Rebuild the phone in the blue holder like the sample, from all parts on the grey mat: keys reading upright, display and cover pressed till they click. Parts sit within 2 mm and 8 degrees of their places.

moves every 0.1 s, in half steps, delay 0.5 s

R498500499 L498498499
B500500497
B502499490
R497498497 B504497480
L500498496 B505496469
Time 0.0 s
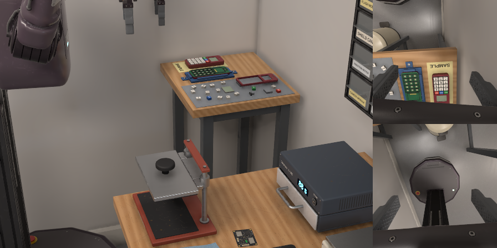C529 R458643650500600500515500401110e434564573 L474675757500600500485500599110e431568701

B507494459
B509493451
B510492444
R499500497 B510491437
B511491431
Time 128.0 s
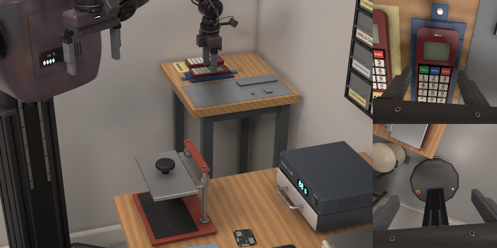C529 R447636564500600500430500429110e371557537 L517715746500600500529500404069e511599686

L501474503
L500492500
hold
hold
hold
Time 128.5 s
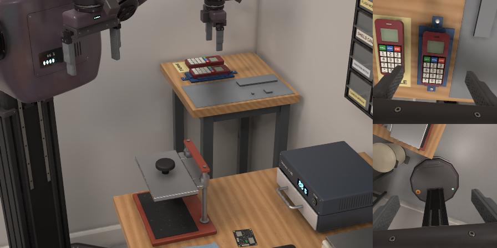C529 R447636564500600500430500429110e371557537 L521693747500600500530500404095e509589680

hold
hold
hold
hold
hold
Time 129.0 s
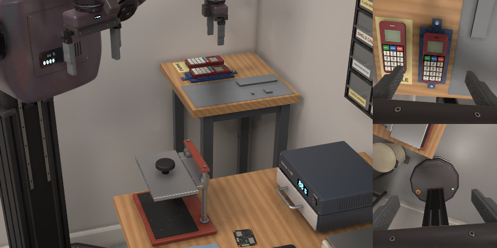C529 R447636564500600500430500429110e371557537 L522690748500600500530500404095e509588680

hold
hold
hold
hold
hold
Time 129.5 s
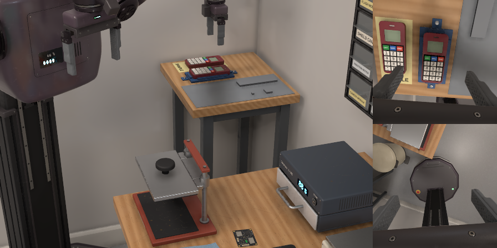C529 R447636564500600500430500429110e371557537 L521690748500600500530500404095e509588680

done
